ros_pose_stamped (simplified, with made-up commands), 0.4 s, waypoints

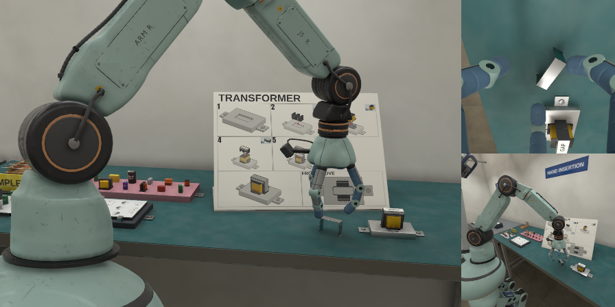R 263 -423 66, 0 0 -100, 85 -53 0, 62, tips 0 -39 147, 34 20 147, -34 20 146. Base. Camera -743 -314 412, 97 9 -23, 10 -100 1
pose: {position: {x: 0.2630, y: -0.4227, z: 0.0656}, orientation: {x: 0.876, y: 0.482, z: 0.000, w: 0.001}}
gripper: {position: 0.0625}
thumb: {thumb_x: 0.0000, thumb_y: -0.0393, thumb_z: 0.1467}
index: {index_x: 0.0342, index_y: 0.0197, index_z: 0.1466}
middle: {middle_x: -0.0337, middle_y: 0.0195, middle_z: 0.1462}
base: {forward: 0.0000, left: 0.0000, turn_left: 0.000}

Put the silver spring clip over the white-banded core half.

pose: {position: {x: 0.2629, y: -0.4234, z: 0.0298}, orientation: {x: 0.876, y: 0.483, z: 0.001, w: 0.001}}
gripper: {position: 0.0621}
thumb: {thumb_x: 0.0000, thumb_y: -0.0391, thumb_z: 0.1466}
index: {index_x: 0.0341, index_y: 0.0196, index_z: 0.1467}
middle: {middle_x: -0.0340, middle_y: 0.0196, middle_z: 0.1463}
